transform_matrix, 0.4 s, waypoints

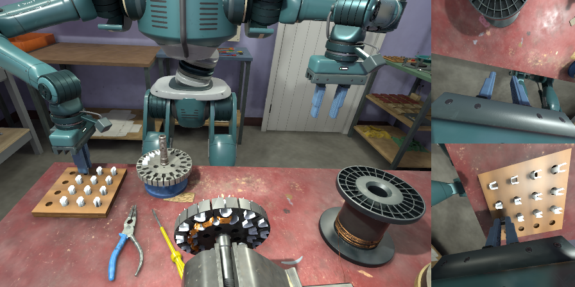R 350 -239 40, 0 0 -100, 100 0 0, 11. L 332 340 206, -1 1 -100, 0 -100 -1, 33. Base. Camera 844 77 432, -85 3 -53, 0 100 4
right matrix: -0.005 1.000 -0.001 0.350 1.000 0.005 -0.004 -0.239 -0.004 -0.001 -1.000 0.040; gripper: 0.011
left matrix: 1.000 -0.001 -0.010 0.332 -0.001 -1.000 0.009 0.340 -0.010 -0.009 -1.000 0.206; gripper: 0.033
base: 0.000 0.000 0.000

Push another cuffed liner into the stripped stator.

right matrix: 0.118 0.993 -0.007 0.354 0.993 -0.118 0.016 -0.219 0.015 -0.009 -1.000 0.072; gripper: 0.007
left matrix: 1.000 -0.001 -0.010 0.332 -0.001 -1.000 0.009 0.341 -0.010 -0.009 -1.000 0.206
